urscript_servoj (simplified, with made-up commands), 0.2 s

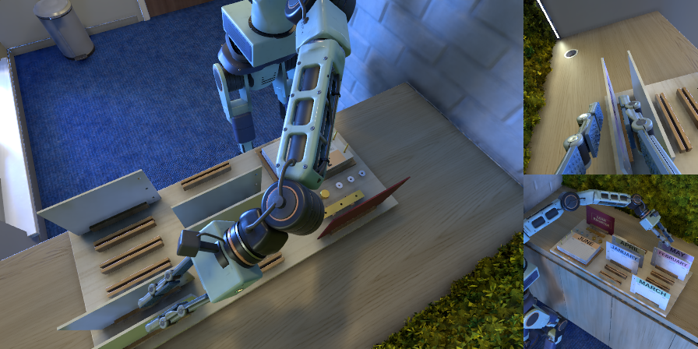R joints 17 70 -35 44 -25 47 82, 624 -565 196, -1 -84 -55, -100 1 1, 26. Torso joints 390. Base. Camera 723 -443 687, -41 26 -87, 49 87 3
servoj([0.2887, 1.2166, -0.6149, 0.7766, -0.4440, 0.8227, 1.4229])
rq_move(207)
set_torso([0.390])
set_base([0.000, 0.000, 0.0000])

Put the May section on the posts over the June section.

servoj([0.2871, 1.2164, -0.6172, 0.7789, -0.4423, 0.8154, 1.4335])
set_base([0.000, 0.000, 0.0001])
